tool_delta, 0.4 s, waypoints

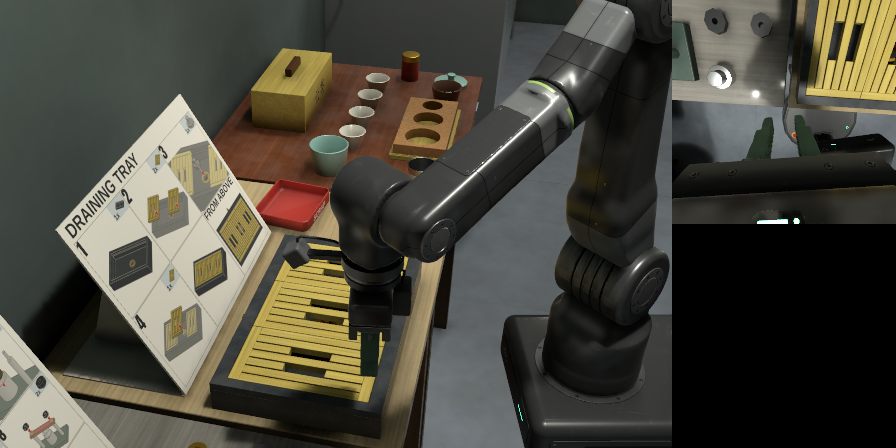R 43 690 743, 0 100 0, 7 0 100, 26. Camera 864, 0 56 83, 100 0 0

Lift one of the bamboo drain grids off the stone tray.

R537647534499500511496
